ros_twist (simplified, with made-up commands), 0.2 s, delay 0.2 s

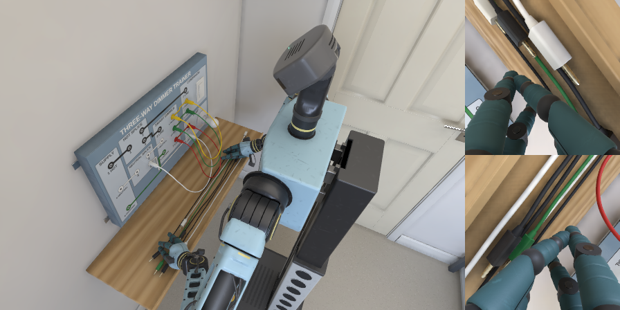R 372 -289 25, 78 25 -57, 32 63 71, 0, tips 18 23 126, 19 34 141, -19 11 140, -19 -11 140. L 373 226 20, 79 -27 -55, -29 62 -72, 0, tips 19 -24 126, 19 -36 141, -19 -10 140, -19 9 140. Base. Camera 2 545 1016, 26 -62 -74, -90 -43 5

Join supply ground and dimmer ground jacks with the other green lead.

right_twist: {linear: {x: 0.000, y: 0.000, z: 0.000}, angular: {x: 0.00, y: 0.00, z: 0.00}}
right_gripper: {position: 0.000}
right_thumb: {thumb_x: 0.000, thumb_y: 0.000, thumb_z: 0.000}
right_index: {index_x: 0.000, index_y: 0.000, index_z: 0.000}
right_middle: {middle_x: 0.000, middle_y: 0.000, middle_z: 0.000}
right_ring: {ring_x: 0.000, ring_y: 0.022, ring_z: 0.000}
left_twist: {linear: {x: 0.009, y: 0.000, z: 0.035}, angular: {x: 0.00, y: 0.00, z: 0.00}}
left_gripper: {position: 0.000}
left_thumb: {thumb_x: 0.000, thumb_y: 0.000, thumb_z: 0.000}
left_index: {index_x: 0.000, index_y: 0.000, index_z: 0.000}
left_middle: {middle_x: 0.000, middle_y: 0.000, middle_z: 0.000}
left_ring: {ring_x: 0.000, ring_y: -0.012, ring_z: -0.004}
cmd_vel: {linear: {x: 0.000, y: 0.000}, angular: {z: 0.00}}
